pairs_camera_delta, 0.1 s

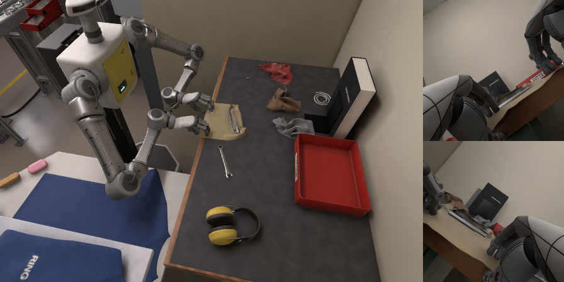R -40 -45 1182, 62 52 59, 78 -35 -52, 28, tips 15 29 134, 25 73 136, 7 73 135, -11 72 132. L -17 -161 1291, 78 56 27, -53 37 76, 35, tips 14 -25 134, 25 -76 135, 6 -78 136, -11 -77 132. Base. Camera 1820, -1 -62 -78

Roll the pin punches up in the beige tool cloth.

R: position x=+0 y=+0 z=+0 rotation rx=+0.0 ry=+0.4 rz=-0.3 grip=-1 thumb thumb_x=+0 thumb_y=+0 thumb_z=+0 index index_x=+0 index_y=+0 index_z=+0 middle middle_x=+0 middle_y=-1 middle_z=+0 ring ring_x=+0 ring_y=+1 ring_z=+0 | L: position x=+1 y=+1 z=+1 rotation rx=+0.1 ry=-0.2 rz=+0.2 grip=-1 thumb thumb_x=+0 thumb_y=+0 thumb_z=+0 index index_x=+0 index_y=+1 index_z=+0 middle middle_x=+0 middle_y=+2 middle_z=-1 ring ring_x=+0 ring_y=+2 ring_z=+0 | base forward=+0 left=+0 turn_left=+0.0
